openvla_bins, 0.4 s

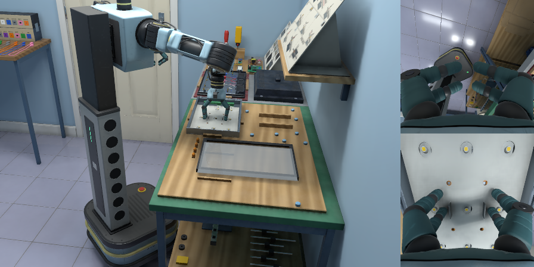R 70 -79 1710, -4 96 28, -99 -7 10, 80, tips 19 -48 131, 19 48 131, -19 47 131, -19 -47 131. L -247 -386 2115, -2 88 47, 99 -4 11, 15, tips 19 16 109, 19 -15 109, -19 -15 109, -19 16 109. Base. Camera 777, 2 -88 -47

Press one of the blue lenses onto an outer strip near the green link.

132 129 128 128 128 128 184 128 128 128 128 128 128 128 128 128 128 128 128 128 128 128 128 128 128 34 128 128 128 128 128 128 128 128 128 128 128 128 128 128 128
